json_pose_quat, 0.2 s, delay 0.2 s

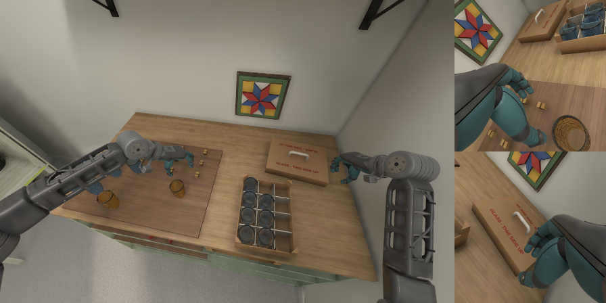R 665 -299 1035, 0 0 -100, 92 40 0, 34, tips 15 22 124, 23 71 125, 6 71 125, -10 41 67. L 571 296 997, 0 0 -100, -75 67 0, 70, tips 15 -4 124, 24 -89 125, 7 -89 125, -10 -40 66. Base. Camera 235 19 1573, 62 16 -76, 24 -97 0
{"right": {"position": [0.665, -0.299, 1.035], "rotation": [0.001, 0.547, 0.837, 0.000], "gripper": 0.034, "thumb": [0.015, 0.022, 0.124], "index": [0.023, 0.071, 0.125], "middle": [0.006, 0.071, 0.125], "ring": [-0.010, 0.041, 0.067]}, "left": {"position": [0.571, 0.296, 0.997], "rotation": [0.002, 0.408, -0.913, 0.000], "gripper": 0.070, "thumb": [0.015, -0.004, 0.124], "index": [0.024, -0.089, 0.125], "middle": [0.007, -0.089, 0.125], "ring": [-0.010, -0.040, 0.066]}, "base": [0.000, 0.000, 0.000]}

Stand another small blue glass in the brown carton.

{"left": {"position": [0.578, 0.399, 0.996], "rotation": [0.002, 0.409, -0.913, -0.002]}}
